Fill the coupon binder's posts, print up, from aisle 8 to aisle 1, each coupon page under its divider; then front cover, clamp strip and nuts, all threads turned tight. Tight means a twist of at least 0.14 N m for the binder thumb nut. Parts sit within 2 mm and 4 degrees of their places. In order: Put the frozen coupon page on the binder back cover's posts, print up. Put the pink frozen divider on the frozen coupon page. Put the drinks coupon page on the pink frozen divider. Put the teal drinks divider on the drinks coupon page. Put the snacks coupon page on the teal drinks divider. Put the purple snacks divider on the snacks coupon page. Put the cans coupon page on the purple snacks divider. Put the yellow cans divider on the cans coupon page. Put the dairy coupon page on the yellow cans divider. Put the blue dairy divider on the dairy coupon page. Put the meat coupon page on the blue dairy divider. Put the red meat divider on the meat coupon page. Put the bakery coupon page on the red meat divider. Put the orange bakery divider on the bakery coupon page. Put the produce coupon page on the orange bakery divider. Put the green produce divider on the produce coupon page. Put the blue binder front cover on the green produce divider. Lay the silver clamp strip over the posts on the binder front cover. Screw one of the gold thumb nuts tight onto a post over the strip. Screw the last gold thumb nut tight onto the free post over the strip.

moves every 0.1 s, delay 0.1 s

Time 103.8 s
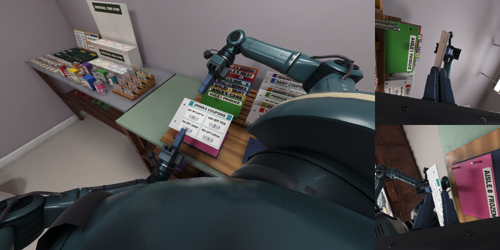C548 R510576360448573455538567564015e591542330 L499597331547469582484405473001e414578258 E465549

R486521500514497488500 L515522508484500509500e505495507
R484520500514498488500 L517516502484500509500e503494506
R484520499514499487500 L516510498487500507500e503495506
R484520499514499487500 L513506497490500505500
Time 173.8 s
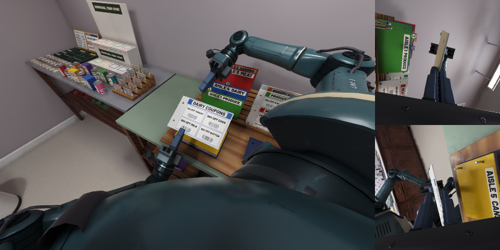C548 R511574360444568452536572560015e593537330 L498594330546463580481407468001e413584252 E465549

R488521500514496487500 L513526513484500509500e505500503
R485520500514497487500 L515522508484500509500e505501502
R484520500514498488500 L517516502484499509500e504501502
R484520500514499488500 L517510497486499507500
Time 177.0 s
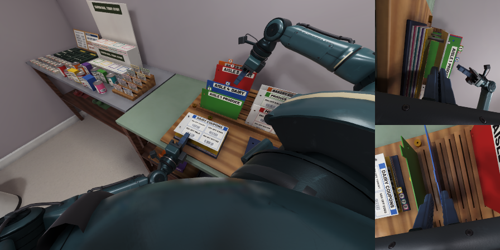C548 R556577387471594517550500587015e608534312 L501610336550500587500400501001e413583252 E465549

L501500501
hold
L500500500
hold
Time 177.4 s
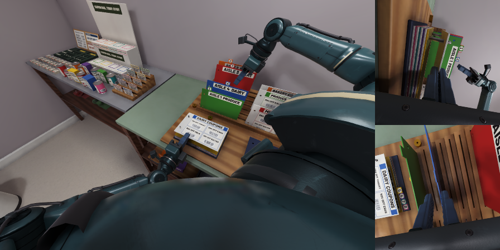C548 R556577387471594517550500586015e608534312 L501610336550500587500400501001e413584252 E465549

hold
R500503500 L500501500
R500507501 L499503500
R500512500 L500503500
R500516500 L500503500
R501519500
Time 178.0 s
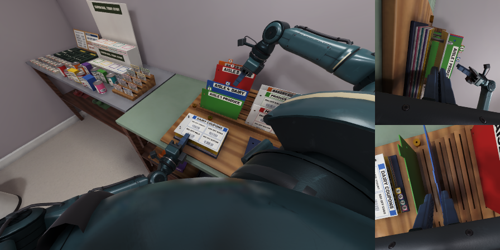C548 R555581387471594517550500587015e608534312 L501611336550500587500400501001e413584252 E465549

R501518500
R501514500
R500509500
hold
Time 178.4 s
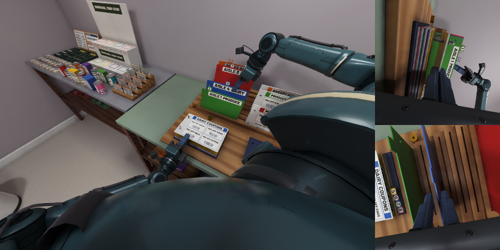C548 R556587387471594517550500587015e608534312 L501612336550500587500400501001e413584252 E465549

hold
hold
R500500499500500500484 L500500500500500500516
hold
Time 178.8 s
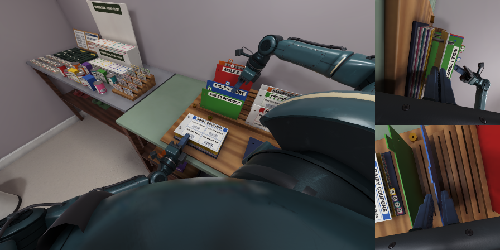C548 R556588387471594517550500587010e608534312 L501612336550500587500400501006e413584252 E465549

hold
hold
hold
hold
R500495500 L500500499
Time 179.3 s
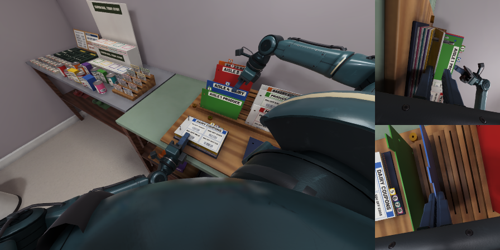C548 R556588387471594517550500587001e608534312 L501612336550500587500400501018e413584252 E465549

R500487500 L501500497
R500474501 L502500493
R500462501 L504500488
R499453501 L506500483
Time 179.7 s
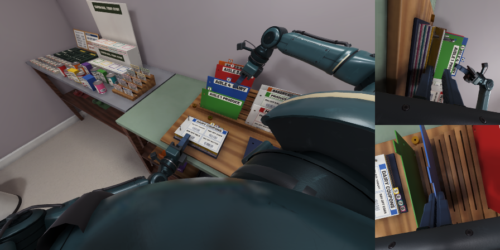C548 R556578387471594517550500587001e608534312 L502612333550500587500400501018e413585251 E465549

R500448501 L508500481
R500446500 L506497482502500499500
R500446500 L502493484504500498500
R498449499499500500500 L496487488508500495500
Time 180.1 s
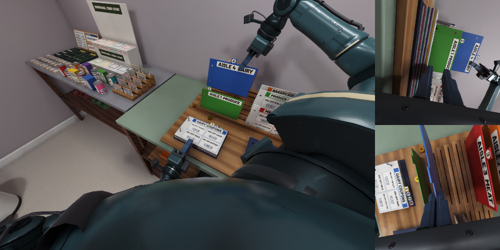C548 R556555387471594517550500586001e605533317 L504610326550497587498400498017e412587248 E465549

R497456497498500501500 L490481492512500493500
R493470491494500504500 L486476495515500491500
R488488482490500506500 L484474496517500491500e495497499
R484502476487500508500 L484474496517500491500e497496502
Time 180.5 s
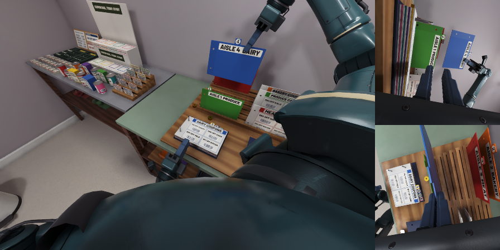C548 R553542383466594509550510586001e600532322 L499601323548474584486403478017e410588245 E465549

R482510472485499510500 L484474496517500491500e498496502
R481514471484500510500 L486478495514500492500e499498502
R480518468483500510500 L490484496511500494500
R478523468483500510500 L494491498506500496500
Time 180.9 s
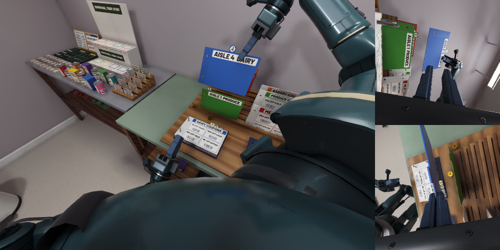C548 R545548371454588488547536581001e604533318 L493592321544453576476412459017e409586246 E465549

R478525467483500510500 L497495500503500498500
R478526467483500510500e509505487 L499498500e500500500
R479526467483500510500
R478526468484500510500
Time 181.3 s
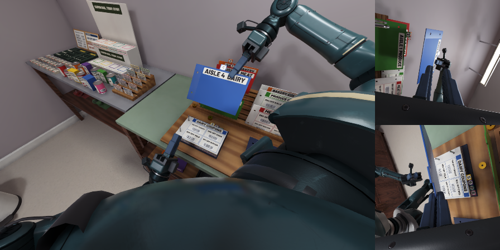C548 R534560355441573466539563567001e608534313 L492590321543450575474414457017e409586246 E465549

R479526468484500509500
R479525468484500510500 L501500501
R479525469484500510500 L501499502
R482522474486500508500 L503497505
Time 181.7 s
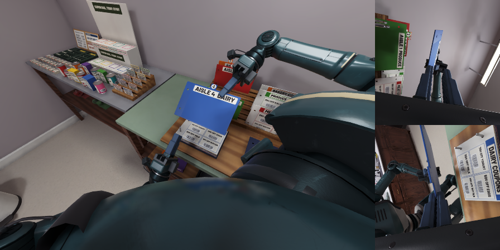C548 R526570343433556452530580552001e609535310 L492590321543450575474414457017e409586246 E465549

R487516481490500506500 L505494509
R493509489494500503500 L506493511
R497503495 L505494510
L503496506
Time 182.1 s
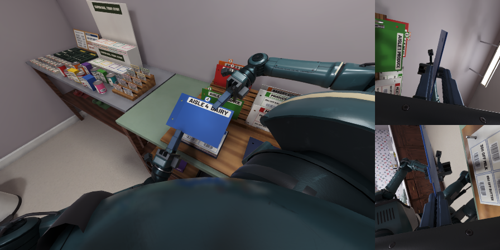C548 R522575338430547447526587543001e609535310 L494588325543450575474414457017e411586248 E465549

L502498502
R500500500500500501500
hold
hold
